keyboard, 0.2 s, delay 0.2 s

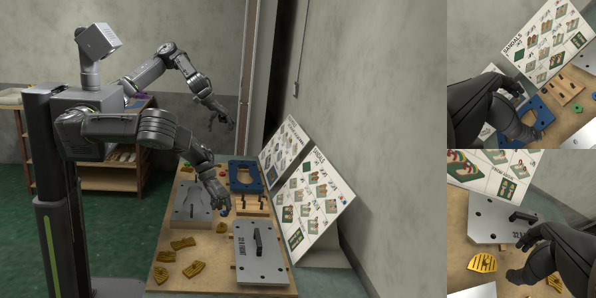R 23 606 985, -1 100 0, 76 0 -65, 38, tips 13 14 105, 20 63 106, 5 65 105, -8 34 56, -18 33 50. L 10 402 1256, 1 100 0, -100 1 5, 65, tips 13 -1 105, 20 -78 106, 5 -79 105, -8 -34 56, -17 -33 50. Base. Camera 714, 2 36 93, 100 -6 0

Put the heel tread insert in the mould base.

R> f6 w3 e1 x19 index 0 -2 0 middle 0 -2 0 L> a17 f28 w30 e1 x21 thumb 0 -8 0 index 0 5 0 middle 0 5 0
